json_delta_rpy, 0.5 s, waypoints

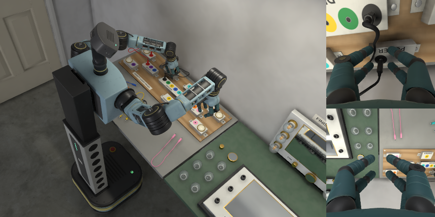R 324 -459 389, 0 0 -100, 0 100 0, 20, tips 19 -18 131, 19 18 131, -19 18 131, -19 -18 131. L 609 46 59, 18 -3 -98, 14 99 0, 25, tips 19 20 131, 19 -21 131, -19 -22 131, -19 23 131. Base. Camera -455 -930 1500, 44 43 -79, 75 -65 7

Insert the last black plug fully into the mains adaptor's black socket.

{"right": {"position": {"x": -1.3, "y": 0.1, "z": 0.5}, "rotation": {"roll": 0.0, "pitch": -0.1, "yaw": 0.0}, "thumb": {"thumb_x": 0.0, "thumb_y": -0.2, "thumb_z": 0.1}, "index": {"index_x": 0.0, "index_y": 0.2, "index_z": 0.2}, "middle": {"middle_x": 0.0, "middle_y": 0.2, "middle_z": 0.2}, "ring": {"ring_x": 0.0, "ring_y": -0.2, "ring_z": 0.2}}, "left": {"position": {"x": 2.4, "y": -0.2, "z": 20.4}, "rotation": {"roll": 0.4, "pitch": 0.4, "yaw": 0.0}, "grip": 0.22, "thumb": {"thumb_x": 0.0, "thumb_y": 0.1, "thumb_z": 0.0}, "index": {"index_x": 0.0, "index_y": 0.6, "index_z": 0.0}, "middle": {"middle_x": 0.0, "middle_y": 1.3, "middle_z": -0.3}, "ring": {"ring_x": 0.0, "ring_y": -1.4, "ring_z": 0.5}}, "base": {"forward": -0.1, "left": 0.0, "turn_left": 0.0}}
